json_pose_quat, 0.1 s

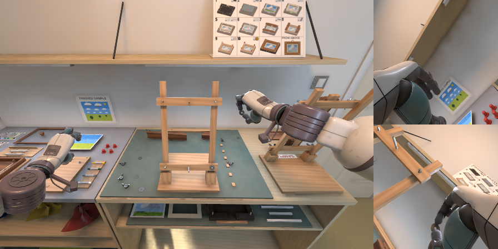R 784 -232 1174, 73 3 -68, 62 39 68, 6, tips 24 39 133, 27 74 135, 9 56 81. L 707 474 1051, 72 37 -58, -65 8 -75, 50, tips 21 -23 153, 34 -93 155, 9 -93 154. Base. Head 0 30. Camera 217 0 1442, 87 0 -50, 0 -100 0
{"right": {"position": [0.784, -0.232, 1.174], "rotation": [0.325, 0.501, 0.768, 0.231], "gripper": 0.006, "thumb": [0.024, 0.039, 0.133], "index": [0.027, 0.074, 0.135], "middle": [0.009, 0.056, 0.081]}, "left": {"position": [0.707, 0.474, 1.051], "rotation": [0.426, -0.660, 0.597, -0.161], "gripper": 0.050, "thumb": [0.021, -0.023, 0.153], "index": [0.034, -0.093, 0.155], "middle": [0.009, -0.093, 0.154]}, "base": [0.000, 0.000, 0.000], "head": [0.001, 0.525]}

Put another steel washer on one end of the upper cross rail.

{"right": {"position": [0.750, -0.216, 1.207], "rotation": [0.378, 0.443, 0.776, 0.242], "gripper": 0.000, "thumb": [0.024, 0.043, 0.132], "index": [0.028, 0.070, 0.134]}, "left": {"rotation": [0.426, -0.661, 0.597, -0.160], "middle": [0.009, -0.094, 0.154]}}
